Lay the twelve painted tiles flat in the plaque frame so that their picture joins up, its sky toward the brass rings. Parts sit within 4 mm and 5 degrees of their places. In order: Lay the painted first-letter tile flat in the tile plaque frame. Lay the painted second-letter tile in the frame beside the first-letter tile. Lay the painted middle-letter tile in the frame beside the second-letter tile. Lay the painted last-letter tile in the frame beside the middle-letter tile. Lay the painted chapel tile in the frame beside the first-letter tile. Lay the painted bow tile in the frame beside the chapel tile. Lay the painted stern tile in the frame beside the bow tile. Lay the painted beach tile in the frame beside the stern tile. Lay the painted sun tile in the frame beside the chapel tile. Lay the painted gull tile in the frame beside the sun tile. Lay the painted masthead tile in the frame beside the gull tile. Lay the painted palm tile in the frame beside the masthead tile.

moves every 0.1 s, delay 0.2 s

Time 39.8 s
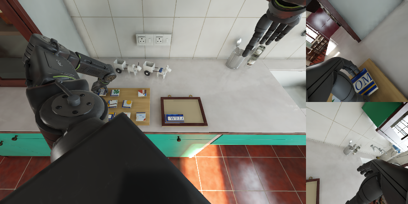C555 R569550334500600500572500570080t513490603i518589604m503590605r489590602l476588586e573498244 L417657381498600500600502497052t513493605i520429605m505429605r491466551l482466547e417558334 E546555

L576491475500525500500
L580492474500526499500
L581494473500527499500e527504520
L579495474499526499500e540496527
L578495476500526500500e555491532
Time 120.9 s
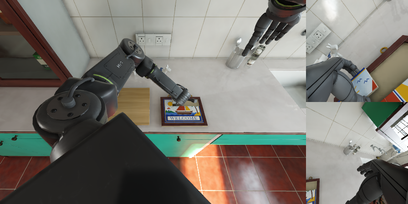C555 R568549334500600500572500570080t513490603i518589604m503590605r489590602l476588586e572498244 L535658367500600504498504400058t513497604i520426605m505426605r492466552l482467547e475569350 E546555

L499498493492503501500
L499499489r500500502l500500501
L499499486l500500501
L499500485l500500501
L500500487l500500501
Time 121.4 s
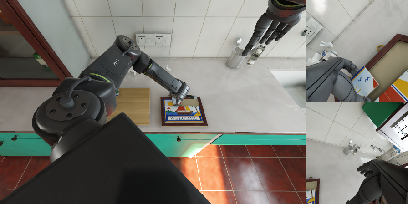C555 R568549334500600500572500570080t513490603i518589604m503590605r489590602l476588586e572498244 L535657364499600493494493400060t513497604i520424605m505425605r492466554l482467548e472567350 E546555

L500500490
L500499494
hold
hold
hold
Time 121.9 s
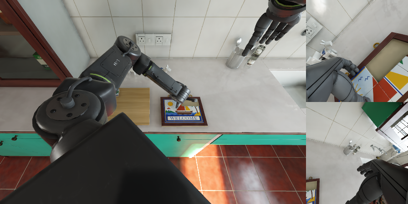C555 R568549334500600500572500570080t513490603i518589604m503590605r489590602l476588586e572498244 L534657361499600493494493400060t513497604i520424605m505424605r492466555l482467549e473568350 E546555

Li500502500
hold
L499499498
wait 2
L500499498
hold
Li500502500
hold
L500499501
L500499504
L500495506e500494501
L499490505
L497486502500501500500i500499500l500500501
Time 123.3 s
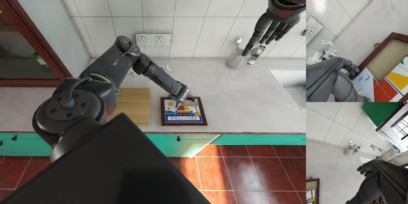C555 R568549334500600500572500570080t513490603i518589604m503590605r489590602l476588586e572498244 L535657362499600493494493400059t513497604i520426605m505424605r492466555l482467549e472567350 E546555

L493486500500504500500r500500501
L482488499499511500500
L467489499497520500500
L451491498494529501500
L437492498493535502500e419488489
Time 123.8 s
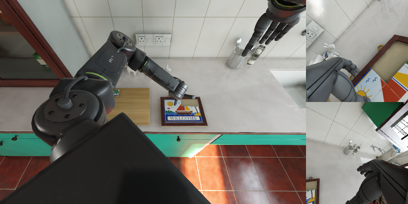C555 R568549334500600500572500570080t513490603i518589604m503590605r489590602l476588586e572498244 L529652363498600492483491402060t513497604i520425605m505424605r492466556l482467550e464563351 E546555

L431494497493538503500e417491481
L431495497494537503500e423492475
L436496497496533503500e434493472
L443497498497529503500
L448498498498525502500
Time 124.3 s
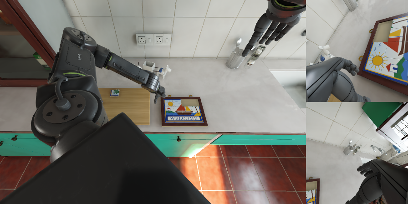C555 R569549334500600500572500570080t513490603i518589604m503590605r489590602l476588586e573498244 L499650362487598486434481427060t513497604i520425605m505424605r492466556l482467550e431558344 E546555

L452499498498522502500
L454500498499520501500
L455500498500519501500
L455500498500518501500
L455500497500517500500
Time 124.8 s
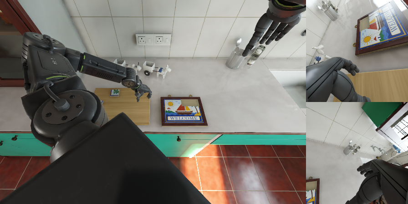C555 R569549334500600500572500570080t513490603i518589604m503590605r489590602l476588586e573498244 L479650362482598489415479451060t513497604i520425605m505424605r492466556l482467550e414556332 E546555

L454500497501517499500
L452500497501517499500
L448500497501517498500
L445501498501517497500
L440501498501517496500
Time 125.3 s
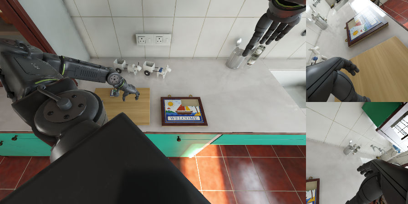C555 R569549334500600500572500570080t513490603i518589604m503590605r489590602l476588586e573498244 L458650362481598494406480473060t513497604i520425605m505424605r492466556l482467550e404554322 E546555

L435503497501518495500e481513467
L430504497501517493500e483521466
L427505496501517490500e488527470
L429507496501514489500e494532478
L435509496500512489500e501531489
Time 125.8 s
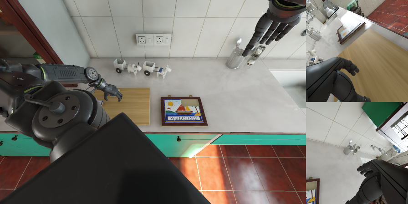C555 R569549334500600500572500570080t513490603i518589604m503590605r489590602l476588586e573498244 L432652361489599499401489495060t513497604i520425605m505424605r492466556l482467550e397560308 E546555

L448510497500508492500
L465509498500506495500
L480507499
hold
hold
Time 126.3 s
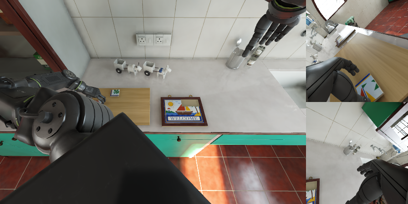C555 R569550334500600500572500570080t513490603i518589604m503590605r489590602l476588586e573499244 L413656361501600500400502507060t513497604i520425605m505424605r492466556l482467550e398571305 E546555

hold
L500499499500500500500
hold
hold
L500504499501497500500
L501508498501495500500e501512494
